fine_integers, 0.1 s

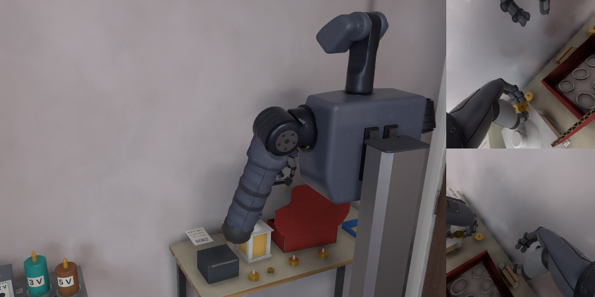R 555 -85 1040, 0 0 -100, 91 42 0, 29, tips 15 25 125, 24 69 126, 6 69 125, -10 40 66, -22 39 60. L 494 67 926, 0 0 -100, -99 17 0, 16, tips 15 -32 124, 24 -64 125, 6 -63 125, -10 -43 56, -22 -42 51. Camera -878 737 1721, 88 -34 -33, -36 -93 0
55482,-8466,104025,-16899,-26461,-15,2947,1498,2453,12489,2424,6890,12570,606,6910,12539,-983,4004,6597,-2150,3888,5963,49385,6652,92604,-20190,24027,-16,1644,1538,-3182,12414,2394,-6396,12520,632,-6257,12451,-993,-4289,5606,-2174,-4157,5076

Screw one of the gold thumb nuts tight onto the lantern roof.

55471,-8457,104033,-16899,-26461,-13,2929,1507,2453,12491,2422,6895,12568,604,6916,12535,-989,4019,6572,-2130,3890,5970,49409,6662,92301,-20190,24021,-21,162,1695,-4465,12021,2266,-5666,12318,617,-5776,12259,-1021,-4236,5634,-2111,-4094,5129
